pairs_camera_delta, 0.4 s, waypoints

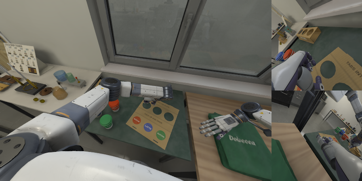R 494 263 575, -14 70 70, -96 8 -27, 29, tips 56 104 74, 26 143 96, 4 153 102, -18 145 97, -39 121 88. L 107 96 728, 0 68 74, 81 44 -40, 21, tips 17 -22 106, 17 -72 108, 6 -43 74, -10 -40 66, -22 -39 60. Base. Camera 1401, 0 -68 -74

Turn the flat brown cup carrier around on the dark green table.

R: position x=+6 y=-9 z=+74 rotation rx=+0.7 ry=+15.2 rz=+17.6 thumb thumb_x=+0 thumb_y=+0 thumb_z=+0 index index_x=+0 index_y=+1 index_z=+0 middle middle_x=+0 middle_y=+0 middle_z=+0 ring ring_x=+0 ring_y=-1 ring_z=+1 little little_x=+0 little_y=+2 little_z=-3 | L: position x=+25 y=+36 z=+35 rotation rx=+0.0 ry=-1.8 rz=-2.2 grip=+1 thumb thumb_x=+0 thumb_y=+0 thumb_z=+0 index index_x=+0 index_y=+0 index_z=+0 middle middle_x=+0 middle_y=+0 middle_z=+0 ring ring_x=+0 ring_y=+0 ring_z=+0 little little_x=+0 little_y=+0 little_z=+0 | base forward=+0 left=+0 turn_left=+0.0
